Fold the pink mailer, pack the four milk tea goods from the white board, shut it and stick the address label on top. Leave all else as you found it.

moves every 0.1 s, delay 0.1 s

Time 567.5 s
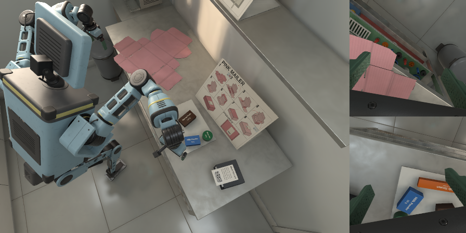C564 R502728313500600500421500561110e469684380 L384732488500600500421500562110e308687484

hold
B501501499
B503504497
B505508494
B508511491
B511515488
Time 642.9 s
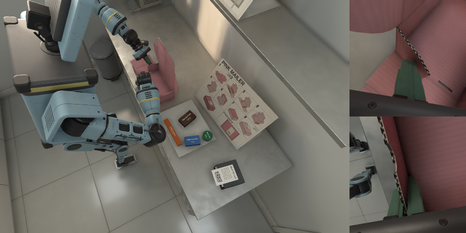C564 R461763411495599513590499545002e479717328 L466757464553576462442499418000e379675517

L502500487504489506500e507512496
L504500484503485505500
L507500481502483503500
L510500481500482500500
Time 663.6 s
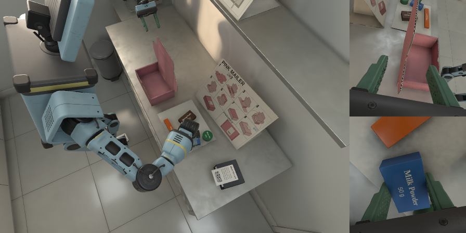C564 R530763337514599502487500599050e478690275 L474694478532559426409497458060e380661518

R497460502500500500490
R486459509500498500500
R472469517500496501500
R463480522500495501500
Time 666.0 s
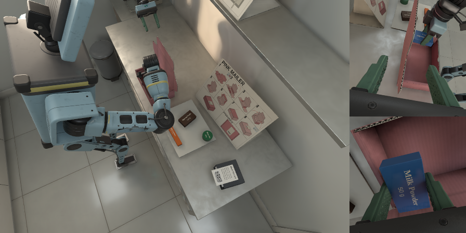C564 R483740416513599506459500591050e490699338 L474694477532559426409497458060e380662518

R496527508499497501500
R496533505
R498532501
R500531499501500499500
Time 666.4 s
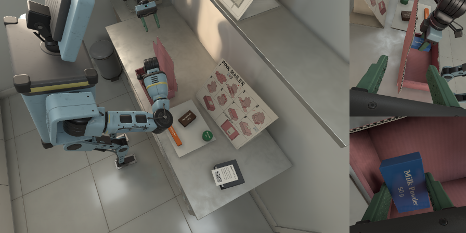C564 R481752419512599506456500590050e487704339 L474694478532559426409497458060e380662518

R500527500
R500522500
R500515500
R500508499
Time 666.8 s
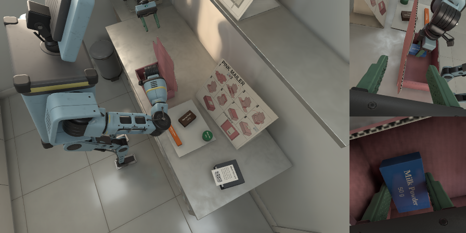C564 R481762419513599506456500590050e485707338 L474694477532559426409497458060e380662518

hold
hold
hold
R500500500500500500510
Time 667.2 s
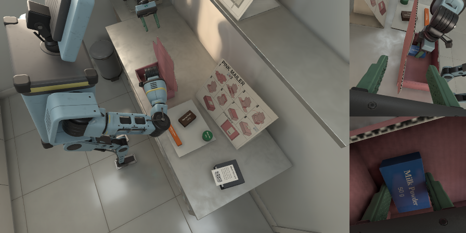C564 R481764418513599506456500590050e485707338 L474694478532559426409497458060e380662518

hold
hold
hold
R500488501e501499501
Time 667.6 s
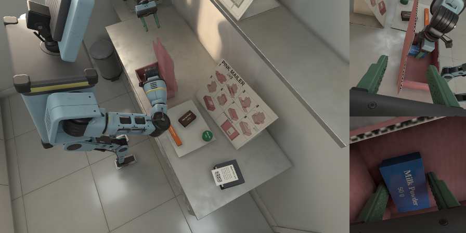C564 R481764418513599507456500590060e485707338 L474694478532559426409497458060e380662518

R500466501
R500451500
R501447498
R500459485499499501500
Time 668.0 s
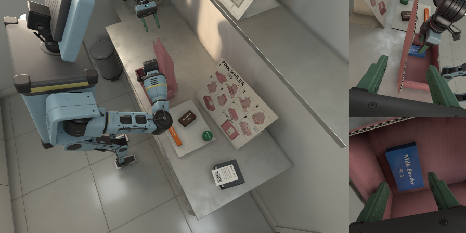C564 R481745418513599507456500590060e489701338 L474694478532559426409497458060e380662518

R499479466499497501500
R501494452500495500500
R505499448500494500500e502500447
R510500448500494500500
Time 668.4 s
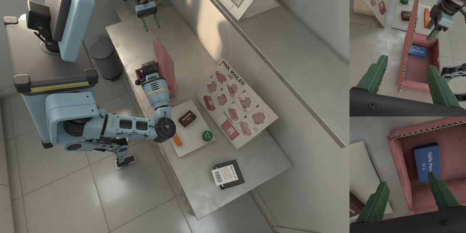C564 R482740400513599508450500587060e491698321 L474694477532559426409497458060e380662518

R516501451500495501500
R520499453500495501500
R521499452499495500500
R523500453499495500500
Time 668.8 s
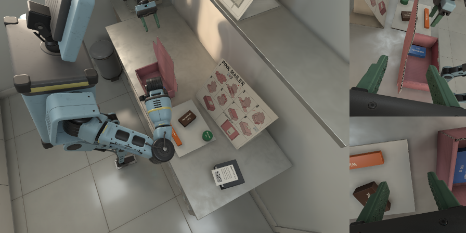C564 R490739378512599508444500583060e489693297 L475694478532559426409497458060e380662518

R526500455500494500500
R532501464500494500500
R541503479500494500500
R547504497500493500500
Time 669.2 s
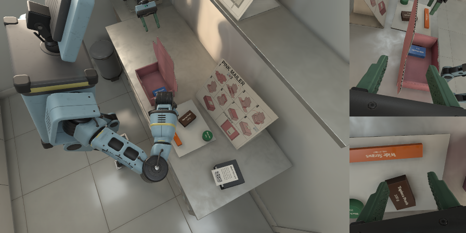C564 R502740364511599509437500578060e485688283 L474694477532559426409497458060e380662518

R548505512500494500500
R537504515500496500500
R517502508500498499500
hold
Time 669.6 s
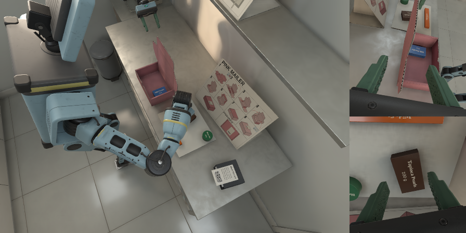C564 R520742367509599510431499572060e488688289 L475694478532559426409497458060e380662518

R499500500
hold
hold
hold
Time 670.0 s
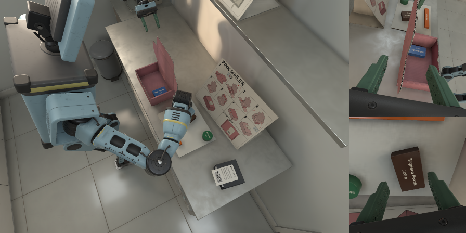C564 R519742367510599510431500572060e488688289 L475694478532559426409497458060e380662518

R500500501
hold
hold
hold
R500501500500500500516
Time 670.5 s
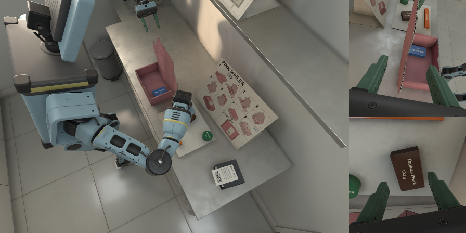C564 R519742368510599510431500572060e488688289 L474694478532559426409497458060e380662518

hold
hold
hold
R503508503
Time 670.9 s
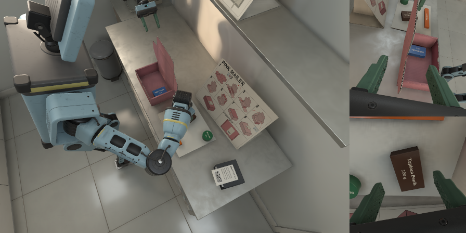C564 R519742368510599510431500572076e488688289 L474694478532559426409497458060e380662518

R509523509500501500500
R512534510
R509534508500501500500
R505531505
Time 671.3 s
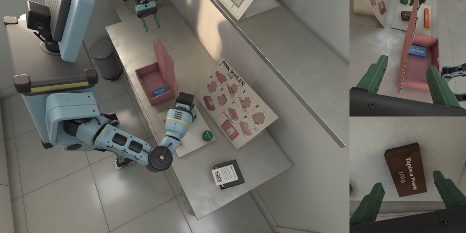C564 R524754371510599509432500573076e488693294 L475694478532559426409497458060e380662518

R502528502
R500522499
R500510500
hold
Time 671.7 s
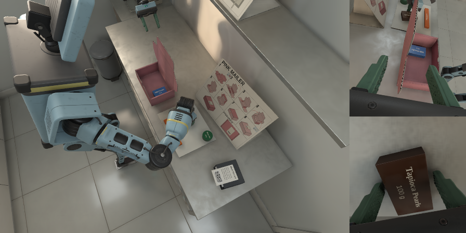C564 R524763372510599510432500573076e487697296 L474694477532559426409497458060e380662518

hold
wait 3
R500499499
hold
hold
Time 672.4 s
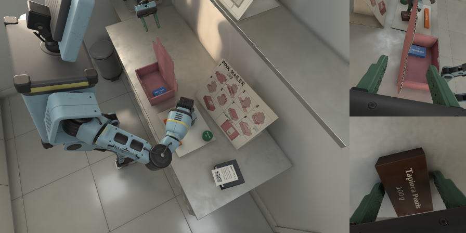C564 R524763372510599510432500573076e487697296 L474694478532559426409497458060e380662518

hold
R500500500500500500460
R500500500500500500460
R500500500500500500460
R500500500500500500460
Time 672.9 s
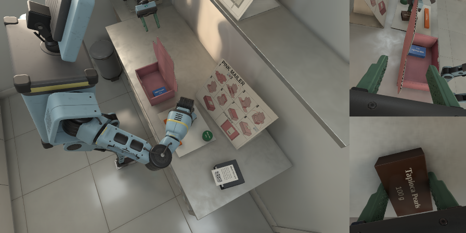C564 R524763372510599510432500573057e487697296 L474694478532559426409497458060e380662518

R500500500500500500490
R500500500500500500490
R500488500500500500490
R500468500
R498454499500501500500
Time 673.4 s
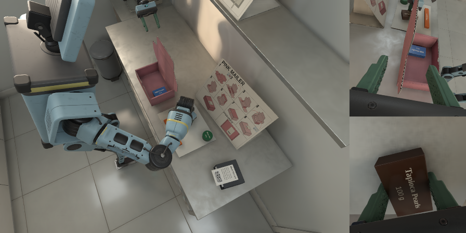C564 R524757372510599510432500573057e488694295 L475694478532559426409497458060e380662518

R492452496
R480463491500503501500
R466479484500505500500
R456492484499506500500
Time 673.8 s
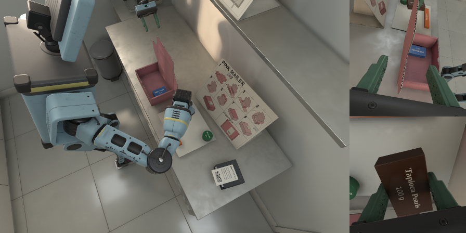C564 R515741368511599509436500577057e487688288 L475694478532559426409497458060e380662518

R452496490499507501500
R455497505500508501500
R461498523500508500500
R468500536500508501500
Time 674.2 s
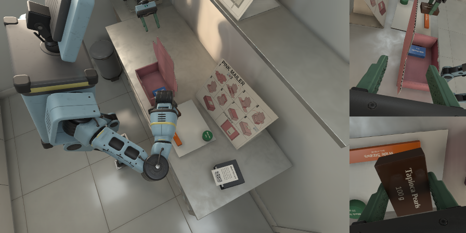C564 R496739369512599508445500583057e486690287 L474694477532559426409497458060e380662518

R475501543500507501500
R479500546500506500500
R479500547500506500500
R480500548500505500500
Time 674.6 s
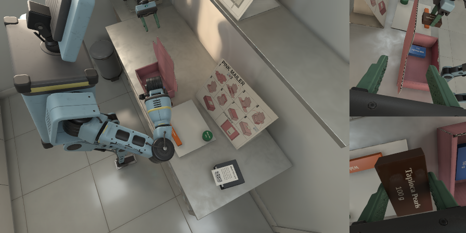C564 R486740389512599507454500589057e491697309 L475694477532559426409497458060e380662518

R483500548500503500500
R484500549
R485501548
R485501549
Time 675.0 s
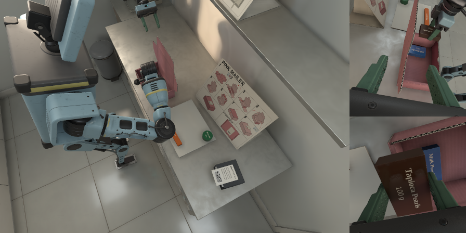C564 R479740410512599506456500590057e490700333 L475694478532559426409497458060e380662518

R486501548
R486500549
R486500548
R486500549
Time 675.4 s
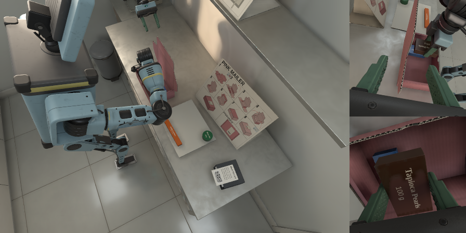C564 R472740432512599506456500590057e485698354 L475694478532559426409497458060e380662518

R486501549e478495545
R489501537e480497534
R495500517
hold
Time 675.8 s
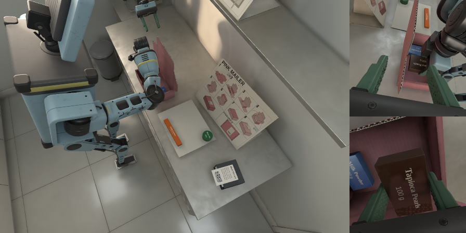C564 R468740447513599506456500590057e478696368 L474694478532559426409497458060e380661518

hold
hold
R501519501
R502538501
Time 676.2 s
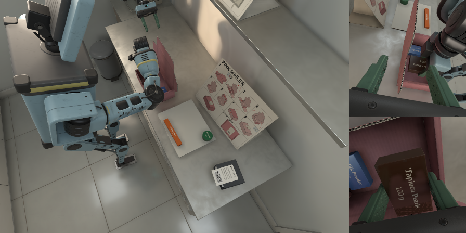C564 R468744447513599506456500590057e477697368 L474694478532559426409497458060e380661518

R501545500
R500541500
R499532500
R499521500
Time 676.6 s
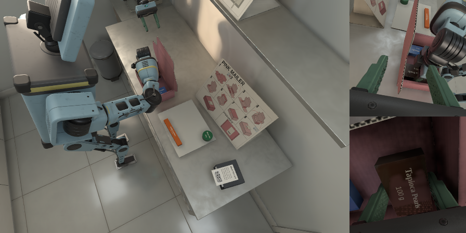C564 R468761447512599506456500590057e474704367 L475694477532559426409497458060e380662518

R500509500
R500503499
hold
hold
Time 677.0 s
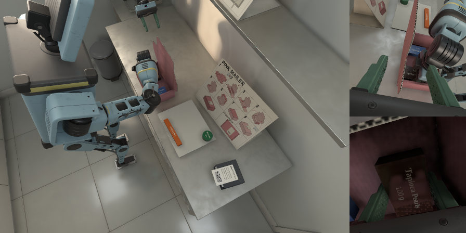C564 R468764447513599507456499590057e473705367 L474694478532559426409497458060e380661518

R500500500499501500510
R500500500499501500508
R500500500
hold
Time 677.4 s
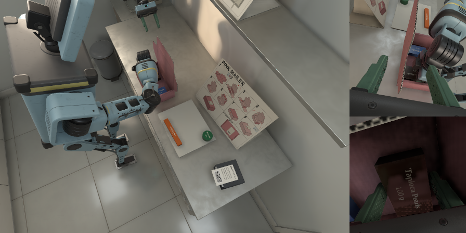C564 R468764447513599506457500590065e473705367 L474694478532559426409497458060e380662518

R500487500
R500465501e508490500
R501451499e511485500
R502447496500501500500e512481500
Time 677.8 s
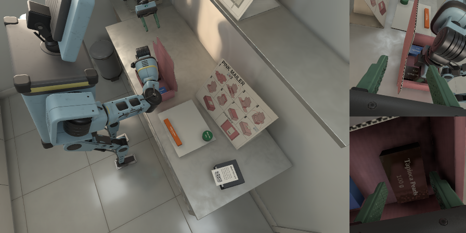C564 R468751447513599506457500590065e476701367 L474694478532559426409497458060e380662518

R505458484500505501500
R509480465500511502500
R514496451500516502500e524501458
R515500448500517501500e523498454
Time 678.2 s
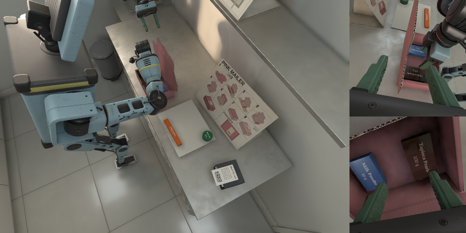C564 R472740434512599505471498596065e484698356 L474694478532559426409497458060e380662518

R515500447500517501500e522493452
R513501447500517502500e517495450
R514502447499517502500
R515501448499517502500
